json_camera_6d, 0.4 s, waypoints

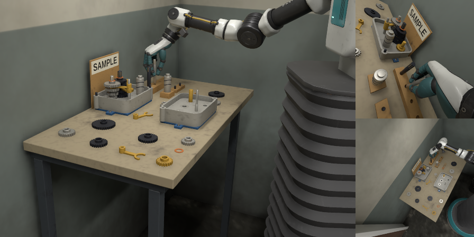R -91 -185 1544, -4 93 36, -96 7 -28, 3, tips 15 37 124, 24 54 125, 6 56 125, -10 43 56, -22 41 51. Base. Camera 1261, 4 -93 -36
{"arm": {"position": [-0.091, -0.185, 1.544], "rotation": [0.291, 0.359, -0.887, -0.956, 0.072, -0.285], "gripper": 0.003, "thumb": [0.015, 0.037, 0.124], "index": [0.024, 0.054, 0.125], "middle": [0.006, 0.056, 0.125], "ring": [-0.010, 0.043, 0.056], "little": [-0.022, 0.041, 0.051]}, "base": [0.000, 0.000, 0.000]}

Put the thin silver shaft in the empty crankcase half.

{"arm": {"position": [-0.085, -0.226, 1.510], "rotation": [0.292, 0.342, -0.893, -0.956, 0.081, -0.282], "gripper": 0.000, "thumb": [0.015, 0.046, 0.122], "index": [0.023, 0.052, 0.125], "middle": [0.006, 0.051, 0.124], "ring": [-0.011, 0.043, 0.057], "little": [-0.022, 0.041, 0.051]}, "base": [0.000, 0.000, 0.000]}
